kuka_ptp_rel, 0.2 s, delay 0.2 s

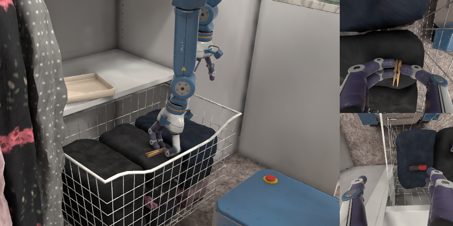R joints 93 -24 69 1 -22 -66, 521 -36 391, 0 0 -100, 0 100 0, 126, tips 0 -75 146, 12 74 147, -12 74 147. L joints 71 -5 70 42 14 -44, 453 208 245, 19 11 -98, -97 14 -17, 8, tips 0 15 130, 12 -10 131, -12 -10 131. Torso joints 620. Camera -292 1040 915, 59 -68 -44, -73 -68 6

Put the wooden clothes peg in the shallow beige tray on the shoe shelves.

R: PTP_REL {A1 0.03, A2 -0.01, A3 0.05, A4 0.03, A5 0.03, A6 -0.02}
L: PTP_REL {A1 1.12, A2 -0.12, A3 1.62, A4 -1.33, A5 0.35, A6 1.52}
L: GRIP(0.0)
